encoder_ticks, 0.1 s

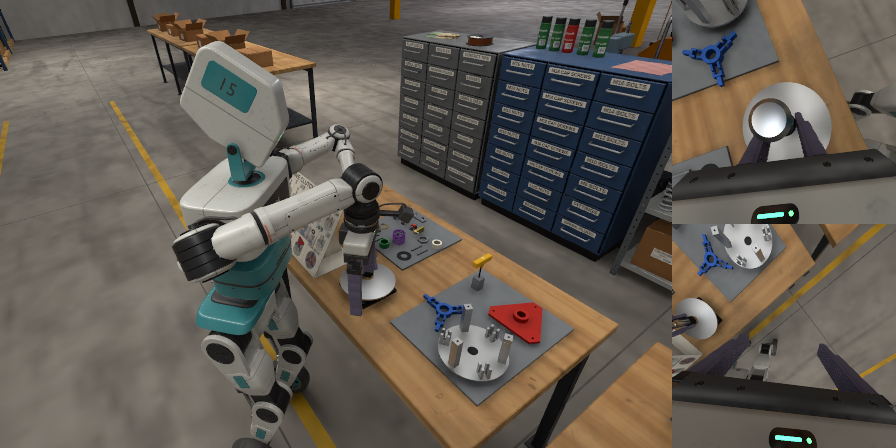R joints 139 41 -118 90 -55 98 -138, 446 -243 1184, 0 0 -100, 0 -100 0, 128. L joints 96 67 -119 134 -113 48 19, 375 175 880, 25 -34 -91, -81 -59 0, 41. Torso joints 384. Base. Camera 583 -875 1789, -24 80 -56, 97 26 -5
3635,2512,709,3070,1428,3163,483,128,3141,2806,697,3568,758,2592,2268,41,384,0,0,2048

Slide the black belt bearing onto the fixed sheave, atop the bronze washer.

3635,2512,709,3070,1428,3164,483,128,3127,2804,694,3562,742,2583,2272,51,384,0,0,2048
